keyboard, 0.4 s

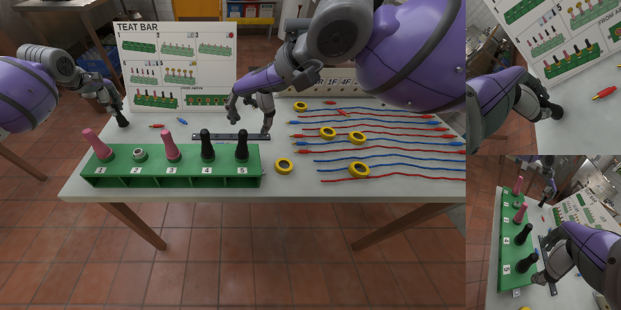R 36 263 313, 0 100 0, -83 0 56, 59, tips 14 10 125, 24 83 126, 6 83 125, -10 40 66. L -395 370 510, 0 100 -1, 9 -1 -100, 18, tips 15 -31 124, 24 -63 125, 6 -65 125, -10 -40 65. Base. Head 0 50. Camera 1244, 0 77 64, 100 0 0

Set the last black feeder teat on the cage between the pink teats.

R> d85 f9 w29 e7 L> d45 r44 s61 e12 x3
